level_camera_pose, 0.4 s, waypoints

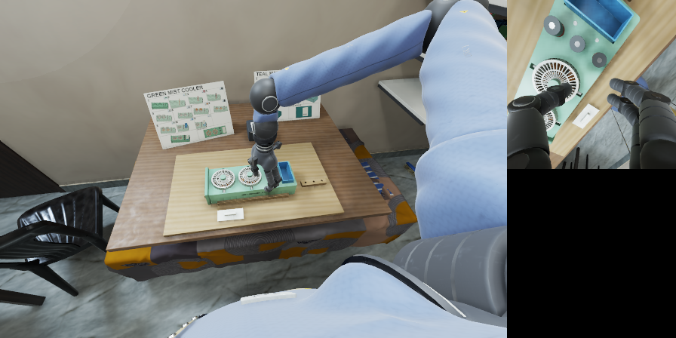R 36 630 475, 1 100 0, 63 0 -78, 64, tips 0 -46 177, 15 41 178, -15 40 178. Base. Head -18 50. Camera 1580, 0 77 64, 100 0 0
R509658369501600500563500422064t500500500i500500500m500500500 B500500500 E500500

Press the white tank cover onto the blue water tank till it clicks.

R497658360500600500582500443053t500505500i500499500 E499500
